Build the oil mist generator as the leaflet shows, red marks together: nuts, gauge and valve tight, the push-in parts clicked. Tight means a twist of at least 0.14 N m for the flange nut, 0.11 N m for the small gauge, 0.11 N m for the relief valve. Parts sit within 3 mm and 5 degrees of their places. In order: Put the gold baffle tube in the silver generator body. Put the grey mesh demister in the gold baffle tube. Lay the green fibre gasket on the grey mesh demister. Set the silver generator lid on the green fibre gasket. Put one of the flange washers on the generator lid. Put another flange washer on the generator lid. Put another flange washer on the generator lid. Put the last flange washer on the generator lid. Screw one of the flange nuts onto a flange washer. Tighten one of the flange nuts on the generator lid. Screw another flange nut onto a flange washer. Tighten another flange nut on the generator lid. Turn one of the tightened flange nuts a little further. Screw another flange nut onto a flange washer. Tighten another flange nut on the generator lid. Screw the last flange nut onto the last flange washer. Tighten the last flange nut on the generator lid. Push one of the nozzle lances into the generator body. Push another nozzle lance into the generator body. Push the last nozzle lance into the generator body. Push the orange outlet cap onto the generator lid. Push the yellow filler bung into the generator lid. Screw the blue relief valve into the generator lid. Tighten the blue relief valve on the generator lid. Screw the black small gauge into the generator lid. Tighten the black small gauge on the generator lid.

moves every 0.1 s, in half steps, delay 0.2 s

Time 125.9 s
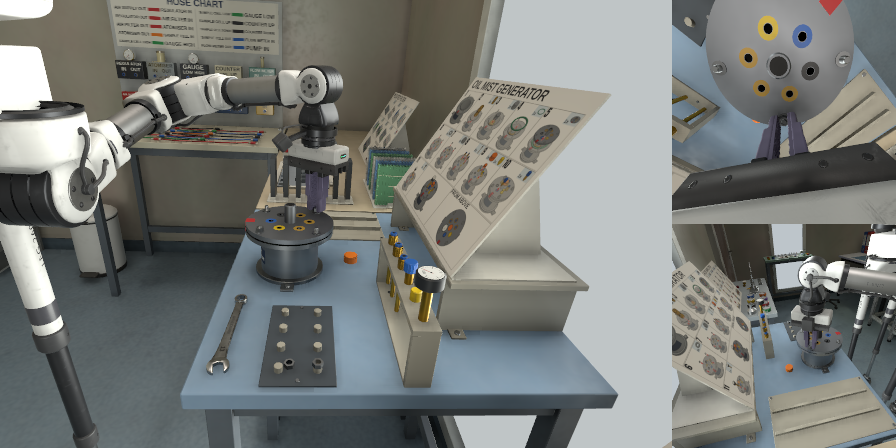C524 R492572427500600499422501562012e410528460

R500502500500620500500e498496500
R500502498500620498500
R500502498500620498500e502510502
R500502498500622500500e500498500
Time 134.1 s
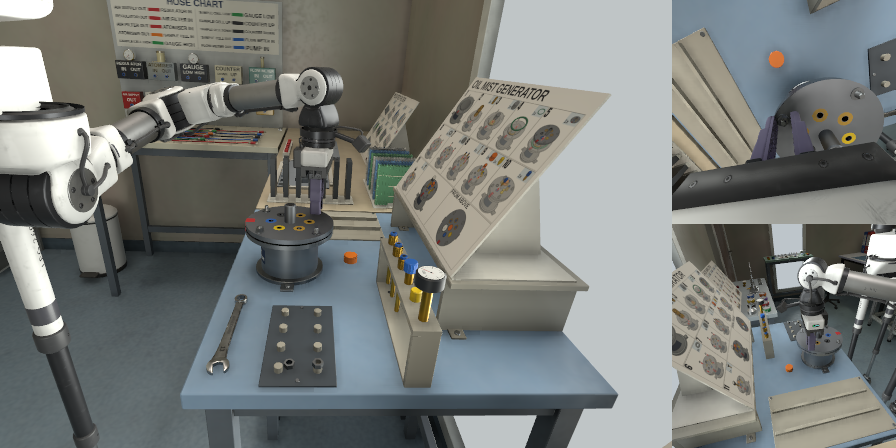C524 R492573427500600499496499400020e412533461

R500500500500386500500
R500500500500386500500e490460492
R500500500500384500500
R500500500500384500500
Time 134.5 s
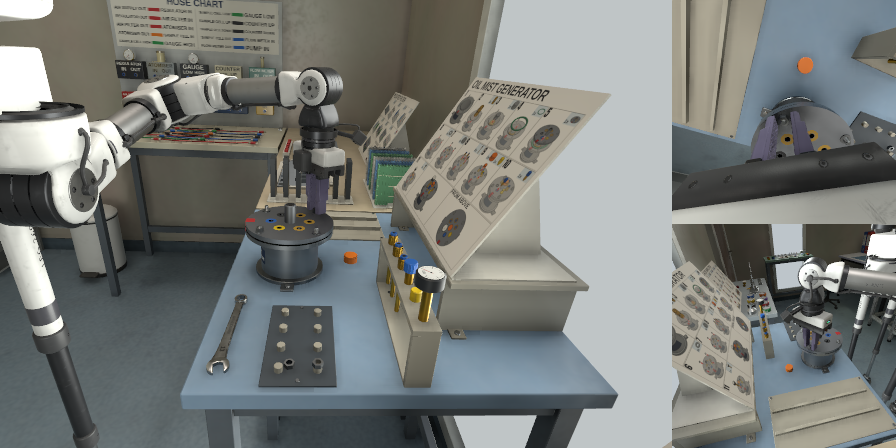C524 R492573427500600500568500426020e410528460

R500500500498384500500
R500500500498384500500e494480494
R500500502500384500500e496488496
R500500500500386500500e498494498
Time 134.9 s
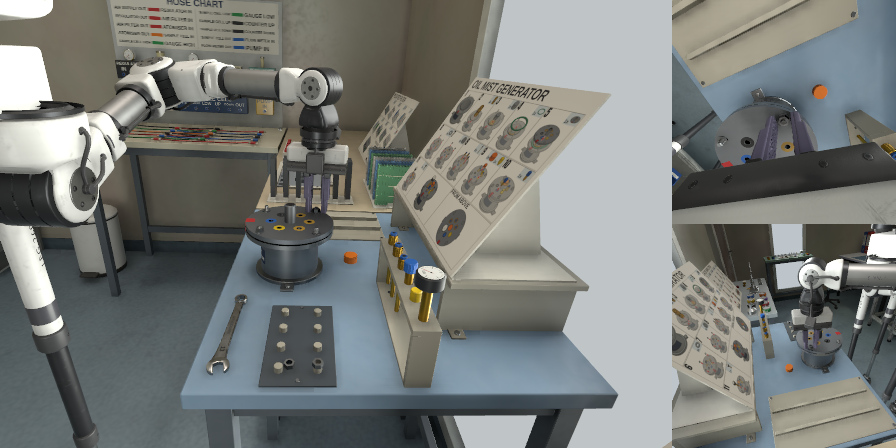C524 R492573427500600500600500502020e408519457

R500498500500386500500e500502500
R500498500500384500500e500500500
R500500500500384500500e500506502
R500500500500386500500
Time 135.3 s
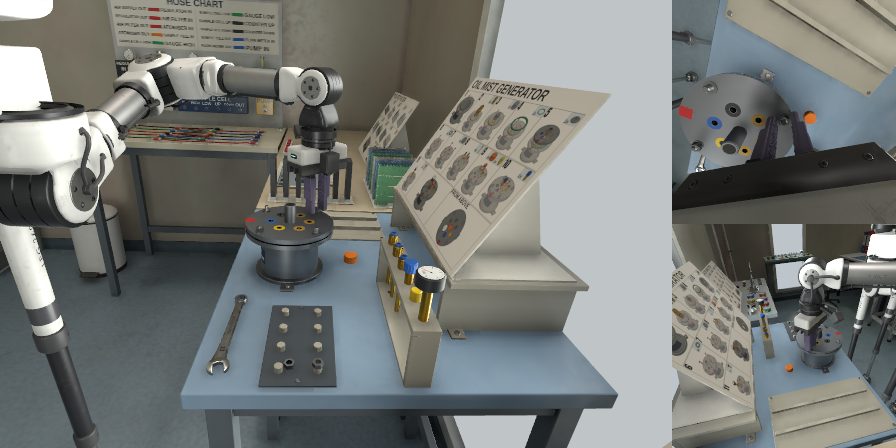C524 R492573427500600500566500575020e408518457

R500500498500386500500e500504502
R500500500500384500500e500500500
R500502500500384500500e500504502
R500500500500384500500e498498500
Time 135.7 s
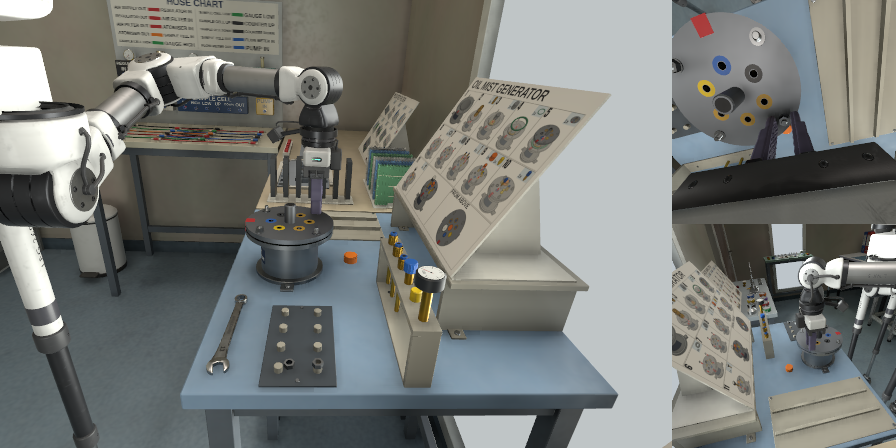C524 R492573427500600500488500599020e408517457

R500500500500392500480e500500500
R500500500500432500500
R500500500500474500500
hold
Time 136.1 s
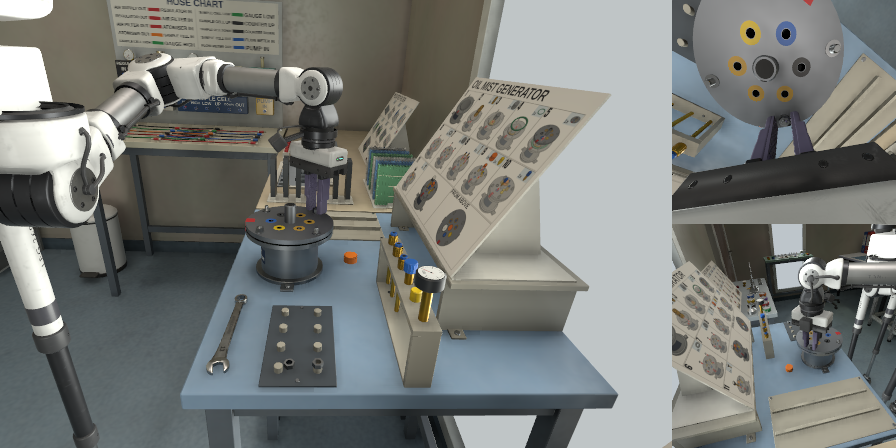C524 R492573427500600500422500562020e408518457

hold
hold
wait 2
R500500500500548500500e504524508
R500500500500596500500
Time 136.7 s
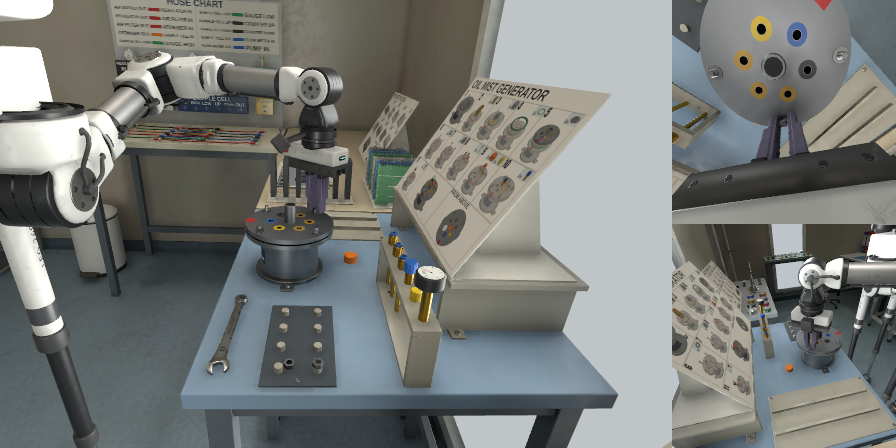C524 R492573427500600500419500558012e408517457

R500500500500618500500
R500500498500620500500
R500500498500620500500
R500500498500620500500
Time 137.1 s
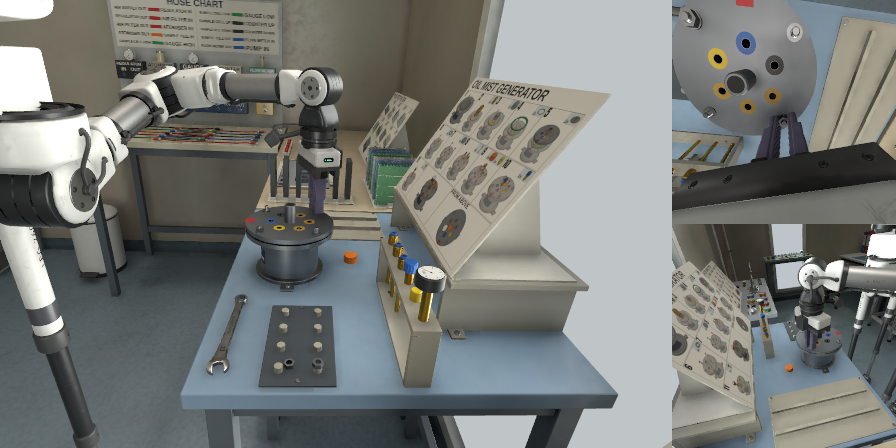C524 R492573427500600500471500596012e409523459

R500500498500620500500e502514504
R500500498500620500500e502500500
R500500498500620500500
R500500498500620500500e500500500
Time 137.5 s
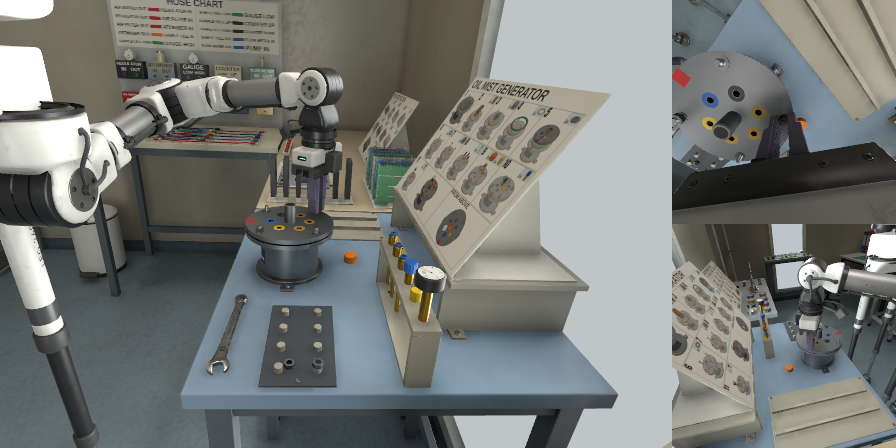C524 R492573427500600500555500584012e411529460

R500500498500620500500e498498500
R500500498500616500500
R500500498500600500500e500492498
R500500498500584500500
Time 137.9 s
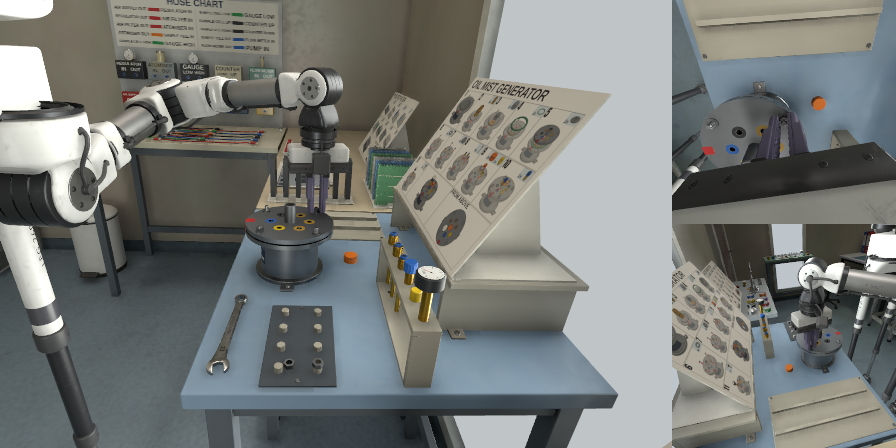C524 R492573427500600500599500512012e410530460

R500500498500574500500
R500500498500568500500
R500500498500544500500
hold
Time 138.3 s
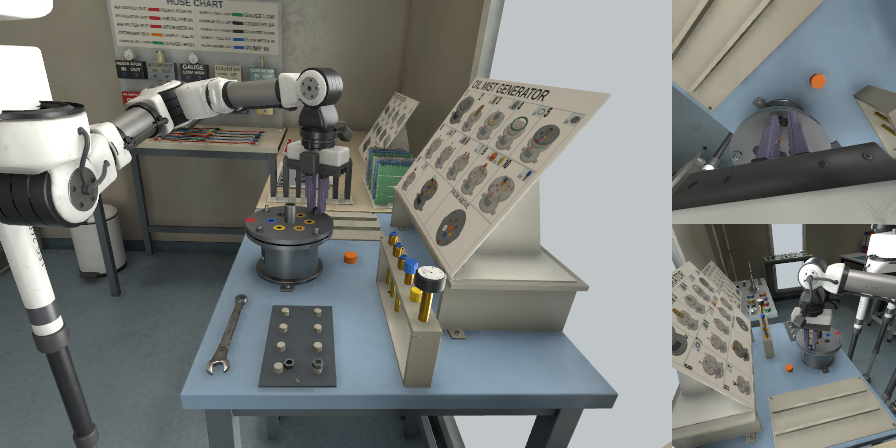C524 R492573427500600500589500454012e411530460

R500500498500506500500
hold
hold
R500500498500500500510
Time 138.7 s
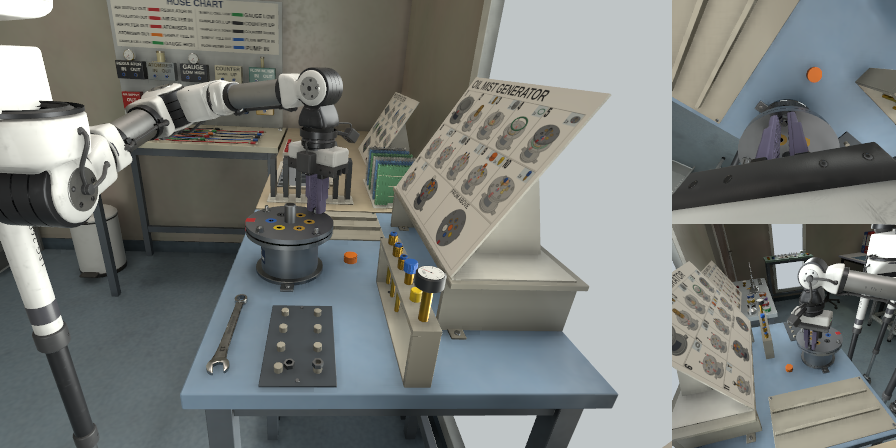C524 R492573427500600500582500443012e411532460

R500500498500500500508
hold
hold
hold
hold
